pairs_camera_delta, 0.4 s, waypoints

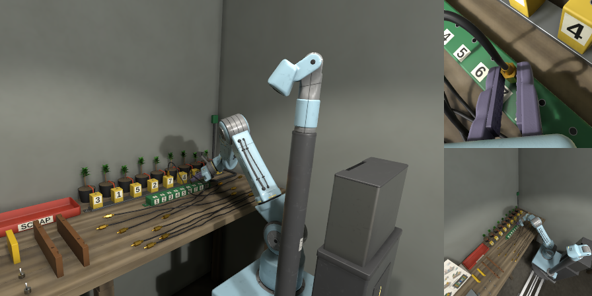R -141 148 1301, -88 47 2, -11 -24 97, 13. Base. Camera 510, 5 -97 -23

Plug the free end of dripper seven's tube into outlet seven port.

position x=-2 y=+20 z=+5 rotation rx=+0.4 ry=+0.4 rz=-0.7 grip=-13 | base forward=+0 left=+0 turn_left=+0.0
